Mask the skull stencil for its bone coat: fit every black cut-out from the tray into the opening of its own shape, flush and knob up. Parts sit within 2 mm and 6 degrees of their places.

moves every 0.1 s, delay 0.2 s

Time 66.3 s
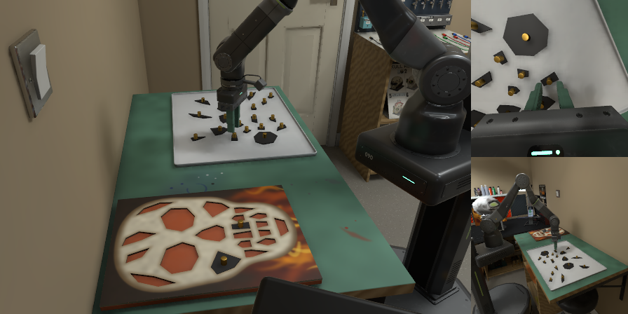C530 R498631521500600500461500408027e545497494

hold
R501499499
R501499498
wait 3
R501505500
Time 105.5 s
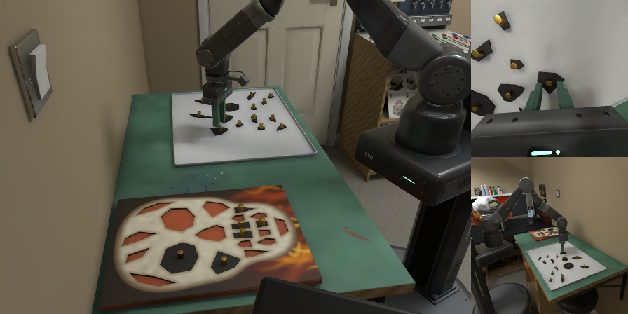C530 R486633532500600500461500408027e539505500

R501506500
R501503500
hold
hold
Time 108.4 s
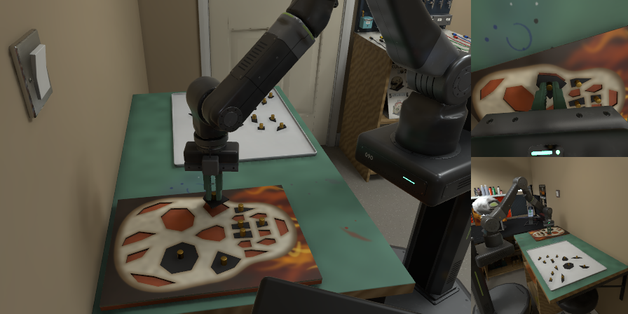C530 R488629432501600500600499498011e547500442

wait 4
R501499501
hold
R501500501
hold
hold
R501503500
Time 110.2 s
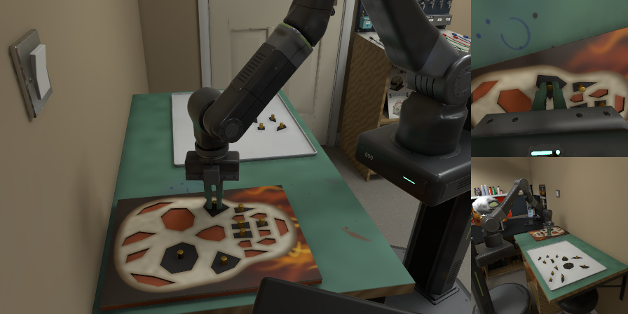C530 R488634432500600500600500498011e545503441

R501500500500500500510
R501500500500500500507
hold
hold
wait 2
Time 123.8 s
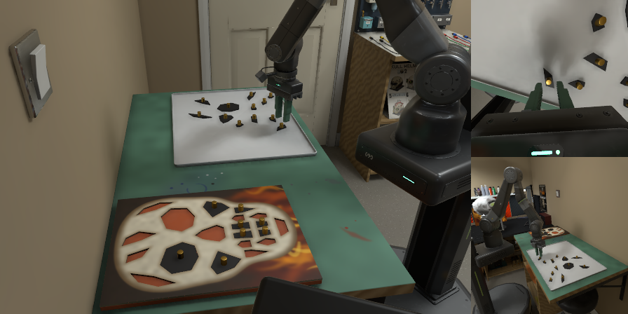C530 R536631538500600500442500581027e560488507

R500507500
R500511499
R500511499
R501508499500500500473
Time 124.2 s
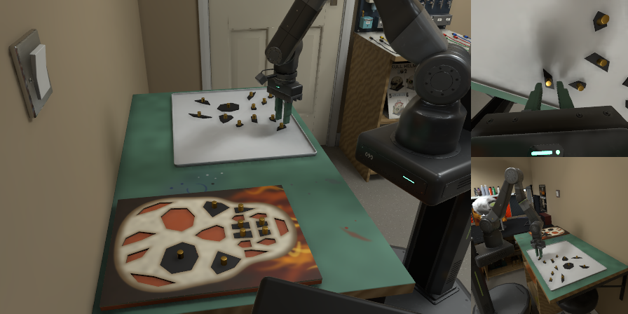C530 R536634538500600500442500581027e558490508

R501504500
R501502500
hold
R500500499
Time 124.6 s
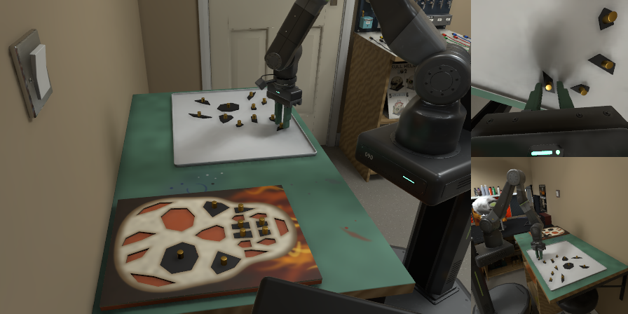C530 R536636538500600500442500581011e556492509

hold
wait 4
R501493499
R500486499
R498482495500498500500
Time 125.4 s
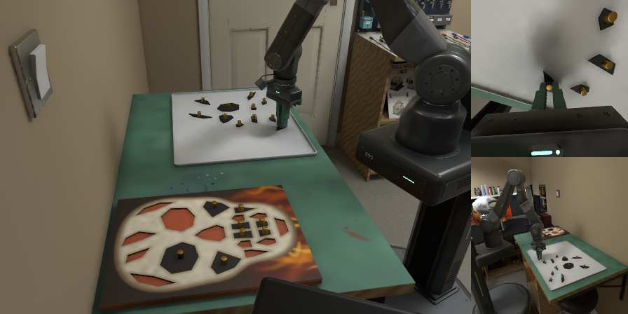C530 R536635538500600500442500581010e557491509

R494481488500494500500
R488481478500487500500
R481482468500481500500
R474486456500474500500
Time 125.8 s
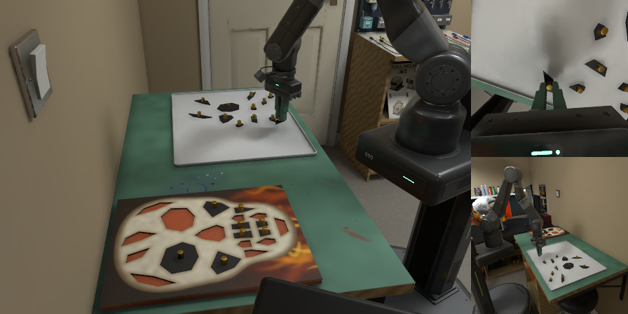C530 R533627533500600500434499575010e561486502

R469491448500469500500
R467495443499466500500
R465498442499465500500
R465500442499465500500
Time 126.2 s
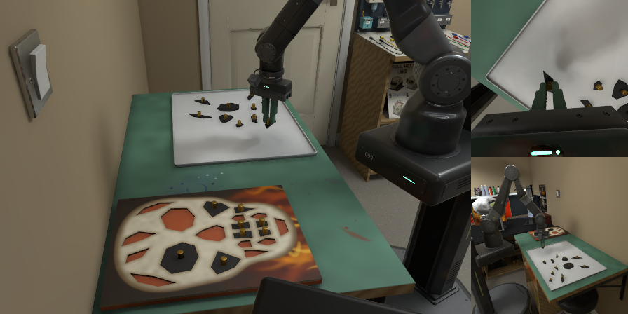C530 R520623512500600501408500539010e559484488

R465500441499465500500
R465500441499465500500
R465500441499465501500
R465500442499465501500
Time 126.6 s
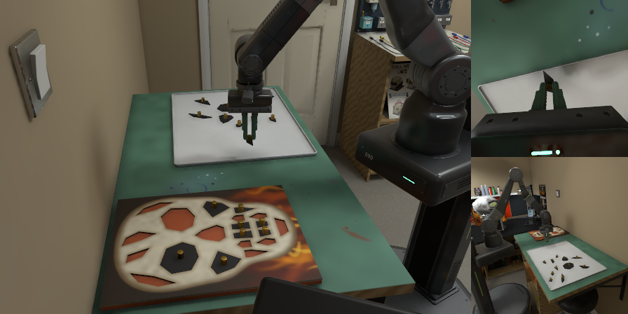C530 R505623486501600500401501487010e554487472

R466499442500465500500
R466499442500465500500
R465500442499465500500
R465500442499465500500
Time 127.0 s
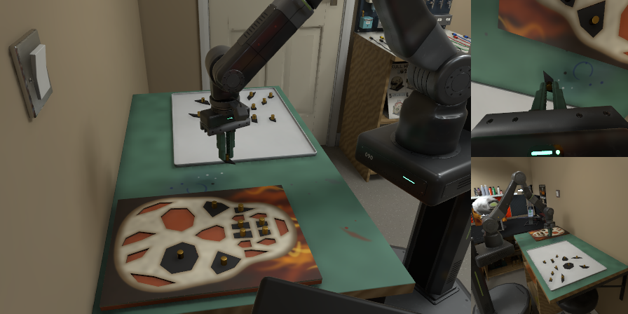C530 R490623460500600501421501438010e549493458

R466499442499465501500
R466499442499466501500
R465500442499466500500
R465503442500465500500
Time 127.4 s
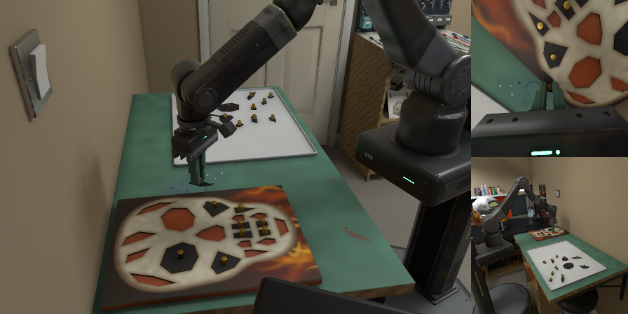C530 R475623435500600500463500407010e543503445

R466505443500465501500
R468506445499467501500
R470508450499470500500
R476509460499476500500
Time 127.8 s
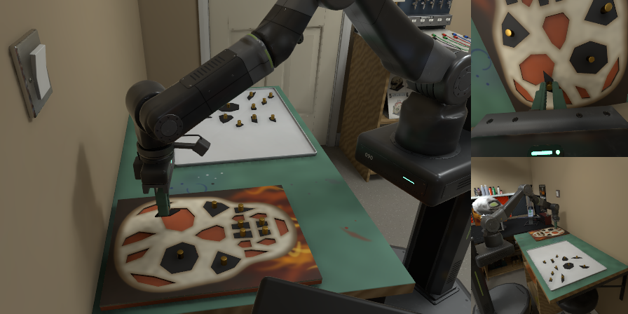C530 R460625409501600500515500401010e537520432

R483508470499482501500
R490504483499489501500
R495502492500494501500
R498501497
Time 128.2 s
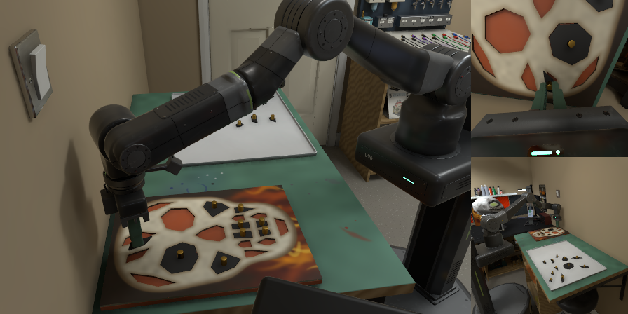C530 R452629395501600500542500409010e533535425

hold
hold
hold
R501503500
R501507500
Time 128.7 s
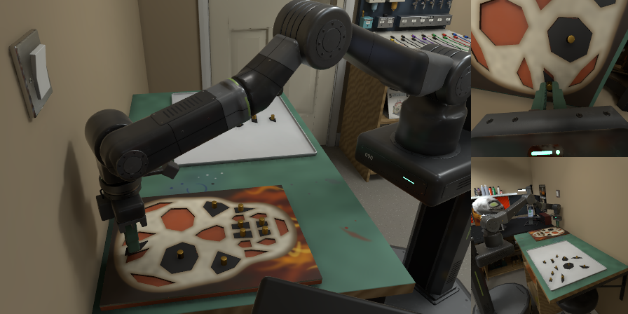C530 R451629394500600500544500410010e532537424

R501510500500499500500
R501509501
R501507501
R501504501
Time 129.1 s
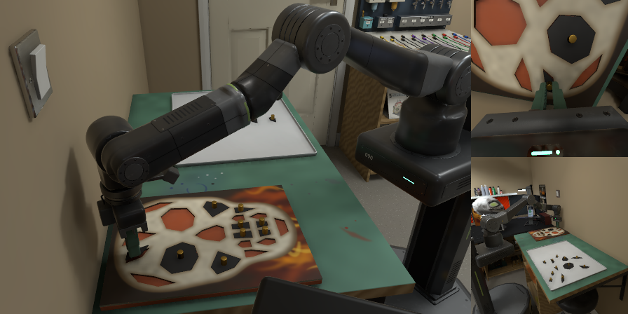C530 R451633394500600500545500411010e532539424

hold
R501500500
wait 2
R501500500500500500510
R501500500500500500507
hold
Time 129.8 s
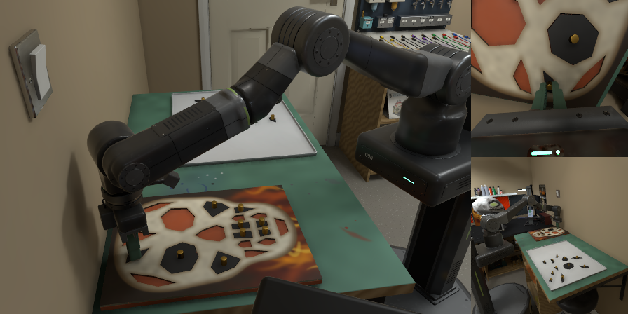C530 R451634394500600500545500411010e532540424

hold
hold
hold
hold
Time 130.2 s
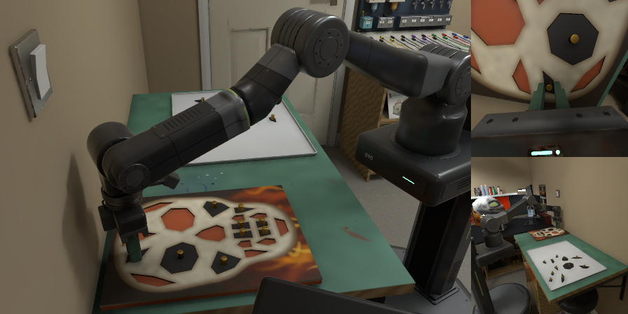C530 R451634394500600500545500411017e532540424

hold
R500494501
R501489502
R503486506499501500500
R505486512500502500509
R509485524500504500500
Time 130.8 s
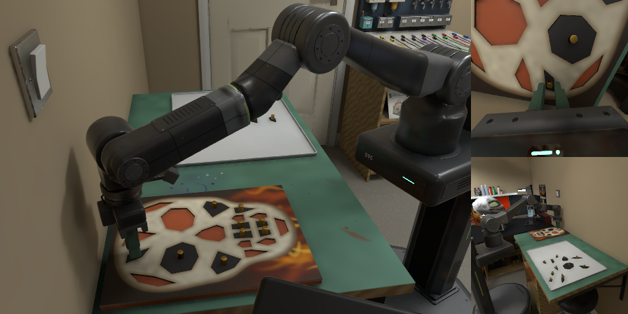C530 R451631395500600500544500410017e532537425

R513487536500505500500
R517489549500507500500
R521493557500509500500
R523495562500510500500
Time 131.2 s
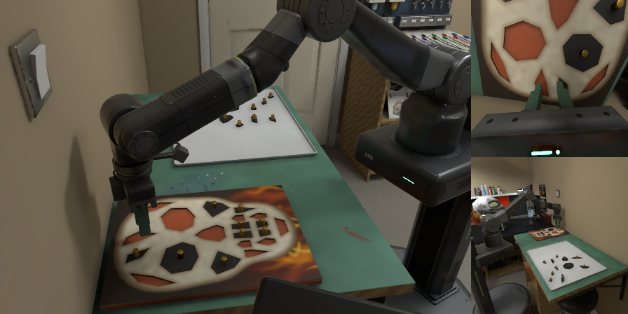C530 R456626410500600500537500407026e535523433

R524498564500509500500
R523499564500509500500
R523499564501510499500
R523499564501510499500
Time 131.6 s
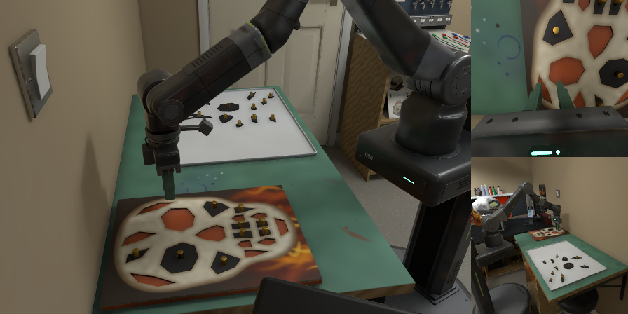C530 R466625438499600499524499403026e538508447

R524499564500510500500
R524499564500510500500
R524499564501509500500
R524499564501509500500
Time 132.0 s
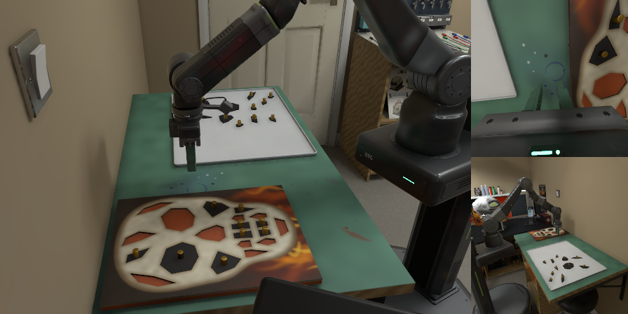C530 R475625466500600499508499400026e541500462

R523499563501510500500
R523500563501510499500
R523500564500509499500
R524502564500509500500
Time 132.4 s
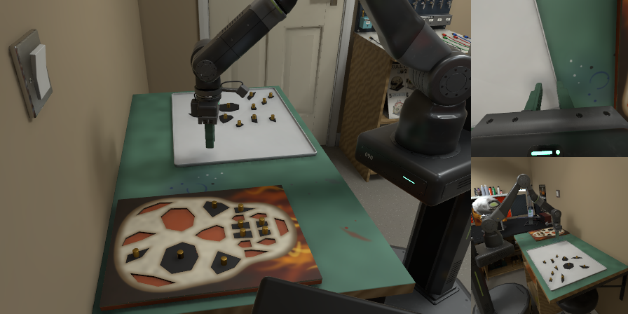C530 R486625498500600500492500400026e544496477

R524504563501510500500
R523506562501510500500
R522508559501509500500
R519508551501507500500
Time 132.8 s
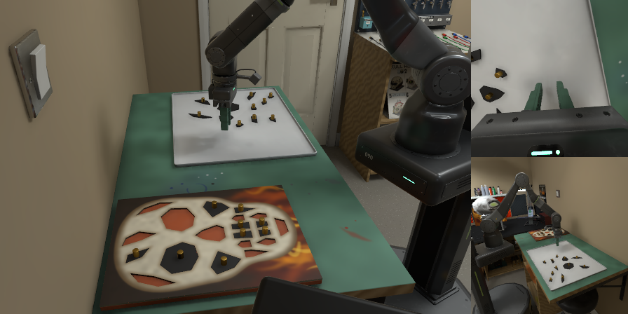C530 R495627522500600499479499402026e546496494

R515507540501506500500
R510505527500504500500
R507503516500503500500
R504501507
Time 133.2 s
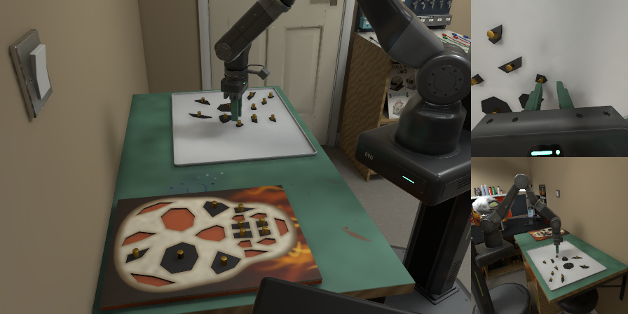C530 R501630541500600499471499404026e546499506

hold
hold
hold
hold
hold
